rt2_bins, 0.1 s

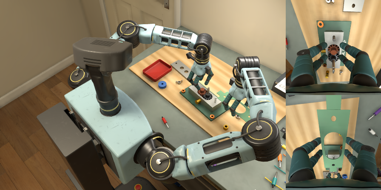R 509 -178 141, 0 0 -100, -100 9 0, 54, tips 19 -34 131, 19 36 131, -19 35 131, -19 -35 131. L 526 35 108, 0 0 -100, 100 -8 0, 29, tips 19 23 131, 19 -23 131, -19 -23 131, -19 23 131. Base. Camera -168 -531 1033, 37 56 -75, 77 -63 -9

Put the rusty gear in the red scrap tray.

0 128 128 128 128 128 128 139 128 128 128 128 128 128 128 128 128 128 128 128 129 128 122 128 128 128 189 128 128 128 128 128 128 128 128 128 128 128 128 128 128 128
